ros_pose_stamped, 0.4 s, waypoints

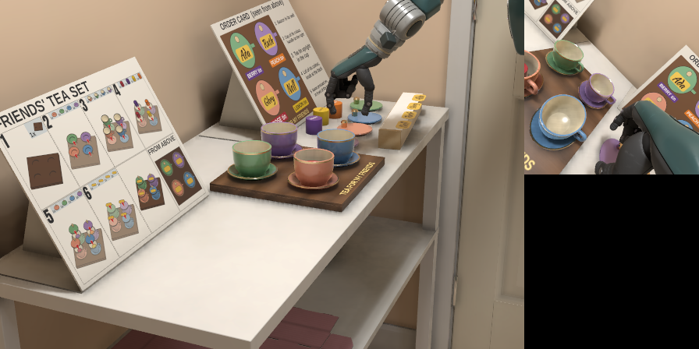R 408 -333 890, -1 0 -100, 100 2 -1, 34, tips 15 13 124, 15 80 125, 6 43 74, -10 40 66, -22 39 59. Base. Camera 141 1422 1433, 24 -90 -36, -97 -25 -2
pose: {position: {x: 0.4080, y: -0.3327, z: 0.8900}, orientation: {x: -0.698, y: -0.716, z: 0.003, w: 0.001}}
gripper: {position: 0.0336}
thumb: {thumb_x: 0.0148, thumb_y: 0.0131, thumb_z: 0.1243}
index: {index_x: 0.0153, index_y: 0.0803, index_z: 0.1255}
middle: {middle_x: 0.0057, middle_y: 0.0432, middle_z: 0.0742}
ring: {ring_x: -0.0099, ring_y: 0.0399, ring_z: 0.0661}
little: {little_x: -0.0217, little_y: 0.0391, little_z: 0.0592}
base: {forward: 0.0000, left: 0.0000, turn_left: 0.000}

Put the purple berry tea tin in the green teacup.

pose: {position: {x: 0.4945, y: -0.4661, z: 0.8644}, orientation: {x: -0.746, y: -0.666, z: 0.004, w: -0.001}}
gripper: {position: 0.0341}
thumb: {thumb_x: 0.0150, thumb_y: 0.0123, thumb_z: 0.1243}
index: {index_x: 0.0153, index_y: 0.0805, index_z: 0.1255}
middle: {middle_x: 0.0057, middle_y: 0.0432, middle_z: 0.0744}
ring: {ring_x: -0.0099, ring_y: 0.0399, ring_z: 0.0656}
little: {little_x: -0.0216, little_y: 0.0393, little_z: 0.0592}
